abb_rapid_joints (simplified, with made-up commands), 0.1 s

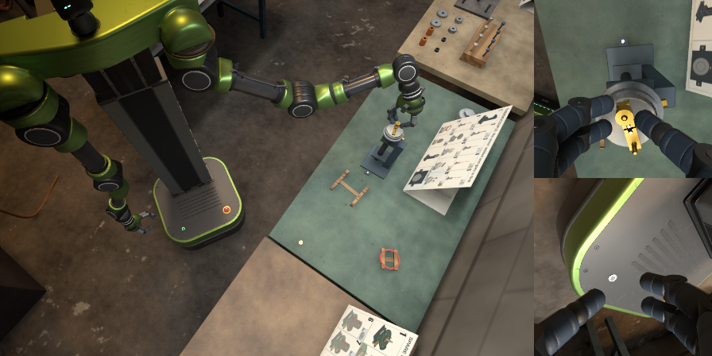R joints 101 -5 30 40 -41 95, 100 -253 403, -4 54 -84, -72 57 40, 29, tips 0 -24 145, 12 23 147, -12 23 146. L joints 69 53 64 29 -88 138, 375 850 1023, 1 0 -100, 94 34 0, 17, tips 0 18 145, 12 -16 147, -12 -16 146. Torso joints 580. Base. Camera 788 142 2042, -37 15 -92, 41 91 -2
T_ROB_R: MoveAbsJ [101.4,-5.2,30.4,39.6,-40.6,95.3], v10, fine, tool0;
T_ROB_R: g_MoveTo 29.4;
T_ROB_R: Set_thumb [0.0,-23.8,144.8];
T_ROB_R: Set_index [11.5,22.7,146.5];
T_ROB_R: Set_middle [-11.5,22.5,146.3];
T_ROB_L: MoveAbsJ [69.4,52.8,64.3,29.5,-88.4,137.6], v10, fine, tool0;
T_ROB_L: g_MoveTo 16.5;
T_ROB_L: Set_thumb [0.0,17.6,145.4];
T_ROB_L: Set_index [11.5,-16.1,146.8];
T_ROB_L: Set_middle [-11.5,-16.1,146.2];
Set_torso [579.6];
Set_base [0.0,0.0,0.0];

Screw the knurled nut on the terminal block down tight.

T_ROB_R: g_MoveTo 28.9;
T_ROB_R: Set_index [11.5,22.8,146.5];
T_ROB_R: Set_middle [-11.5,22.6,146.2];
T_ROB_L: MoveAbsJ [69.1,52.5,65.0,27.8,-87.4,140.4], v80, fine, tool0;
T_ROB_L: g_MoveTo 15.5;
T_ROB_L: Set_thumb [0.0,16.6,145.4];
T_ROB_L: Set_index [11.5,-16.8,146.2];
T_ROB_L: Set_middle [-11.5,-15.1,146.2];
Set_base [0.0,0.2,0.0];
